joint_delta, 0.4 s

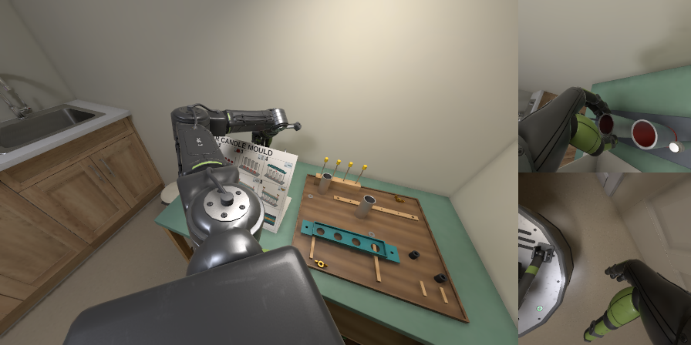R joints 20 28 -109 31 105 -22 23, 123 -332 437, -71 23 -67, 61 -28 -74, 96, tips 15 -12 123, 21 106 124, 4 106 125, -13 107 122, -28 104 102. L joints 83 101 -94 90 52 -83 81, 253 718 962, -20 1 -98, 0 -100 -1, 33, tips 16 -20 125, 24 -69 125, 7 -67 126, -10 -43 56, -22 -42 51. Torso joints 449. Base. Head 73 42. Camera 45 82 1425, 22 71 -67, 96 -29 0

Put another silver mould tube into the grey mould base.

R500500500500500500499500t500500500i500500500r500500500 L506496467497497522517485t501481496i498510497m500508497r500500500l501501501 B500500500
